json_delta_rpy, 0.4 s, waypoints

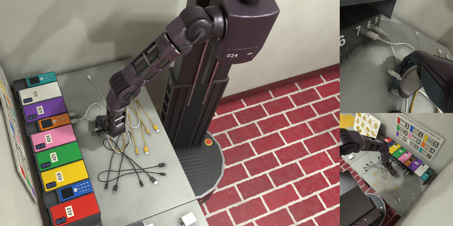R 38 -483 -2, 2 -26 -97, -100 -7 0, 5, tips 15 27 91, 15 52 92, 5 37 62, -9 34 55, -18 33 50. Base. Camera 841 -529 1450, -49 22 -84, 22 97 12

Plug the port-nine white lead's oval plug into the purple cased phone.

{"arm": {"position": {"x": 0.1, "y": 0.0, "z": -0.1}, "grip": 0.03, "thumb": {"thumb_x": 0.1, "thumb_y": -0.7, "thumb_z": -0.9}, "index": {"index_x": 0.4, "index_y": -3.6, "index_z": -0.7}, "middle": {"middle_x": -0.3, "middle_y": -0.6, "middle_z": 0.0}, "ring": {"ring_x": -0.1, "ring_y": 0.1, "ring_z": -0.4}, "little": {"little_x": 0.7, "little_y": 0.2, "little_z": -0.7}}, "base": {"forward": 0.0, "left": -0.1, "turn_left": 0.0}}
